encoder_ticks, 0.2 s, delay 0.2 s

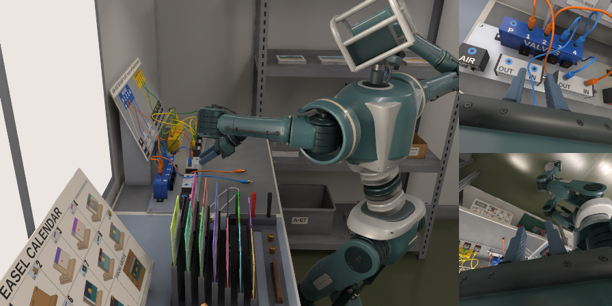R joints 75 110 -29 132 141 -107 -48, 187 -329 351, 3 28 -96, -100 3 -3, 32. L joints 91 33 -111 107 41 -98 -51, 530 228 117, 57 54 -63, 73 -68 7, 32. Torso joints 380. Base. Camera -564 1226 807, 63 -66 -41, -71 -70 2
2902,3297,1716,3554,3657,831,1505,32,3082,2425,782,3268,2509,937,1465,32,380,0,0,2048

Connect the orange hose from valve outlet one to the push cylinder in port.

2902,3298,1714,3555,3656,832,1504,32,3047,2366,954,3130,2763,1041,1396,32,380,0,0,2048
